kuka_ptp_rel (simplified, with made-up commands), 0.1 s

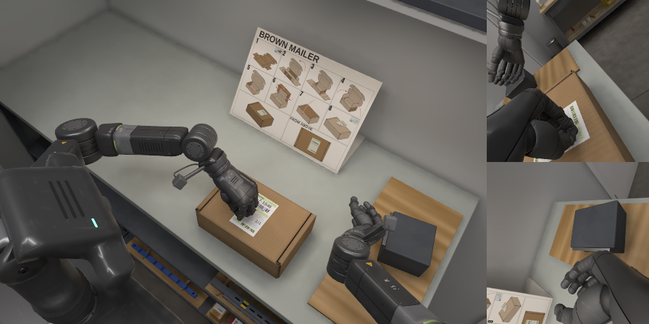R joints 108 53 -129 116 19 -45 -150, 567 -203 1025, 72 65 -24, 42 -69 -59, 23, tips 15 28 124, 21 66 126, 4 65 125, -12 66 121, -27 68 109. L joints 63 39 -68 107 89 -61 -29, 401 33 950, 1 -9 -100, -4 100 -9, 0, tips 14 -45 123, 20 -52 126, 4 -50 125, -13 -51 122, -28 -53 109. Torso joints 332. Base. Camera 0 -286 1832, 49 37 -79, 62 -79 1

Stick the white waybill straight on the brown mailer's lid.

R: PTP_REL {A1 0.14, A2 0.00, A3 -0.14, A4 -0.07, A5 0.09, A6 0.29, A7 -0.30}
R: GRIP(22.9)
L: PTP_REL {A1 -0.02, A2 0.06, A3 0.01, A4 0.07, A5 0.00, A6 0.01, A7 0.01}
